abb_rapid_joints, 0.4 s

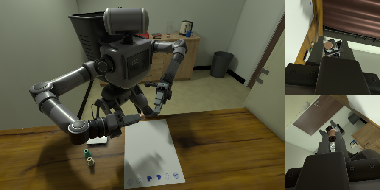R joints 24 89 -27 90 -12 67 -151, 436 -377 121, 37 91 -21, -51 1 -86, 15. L joints 103 -9 -114 78 -43 -20 -116, 467 -271 125, 33 -94 -7, 1 -7 100, 38. Torso joints 277. Camera 699 -664 517, -51 63 -58, 79 62 -1
T_ROB_R: MoveAbsJ [23.7,89.4,-27.4,90.3,-12.1,67.0,-150.6], vmax, fine, tool0;
T_ROB_R: g_MoveTo 15.4;
T_ROB_L: MoveAbsJ [102.9,-8.8,-114.5,78.2,-42.7,-20.4,-116.4], vmax, fine, tool0;
T_ROB_L: g_MoveTo 37.8;
Set_torso [277.3];

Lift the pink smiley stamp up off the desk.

T_ROB_R: MoveAbsJ [23.0,85.2,-27.8,92.4,-7.4,62.7,-152.7], vmax, fine, tool0;
T_ROB_R: g_MoveTo 0.0;
T_ROB_L: MoveAbsJ [98.0,-13.0,-113.4,73.0,-45.4,-23.8,-116.6], vmax, fine, tool0;
